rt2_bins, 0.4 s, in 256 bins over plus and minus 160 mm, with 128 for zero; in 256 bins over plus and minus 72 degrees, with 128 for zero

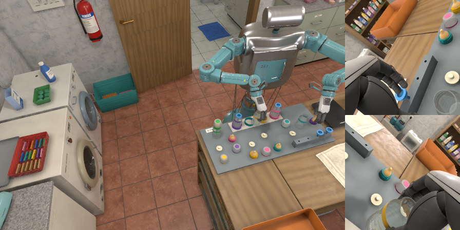R 484 -161 1006, 0 0 -100, 98 21 0, 44, tips 15 16 124, 21 75 126, 3 74 126. L 535 158 1010, 0 0 -100, -95 30 0, 47, tips 15 -15 124, 21 -78 125, 4 -78 125. Base. Camera 1315 -613 2063, -64 -5 -76, 3 100 -9

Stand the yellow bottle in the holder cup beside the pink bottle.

0 87 170 126 128 128 128 177 128 128 128 128 128 128 128 128 128 161 170 117 128 128 128 129 128 128 128 128 128 128 128 128 128 128 128 128
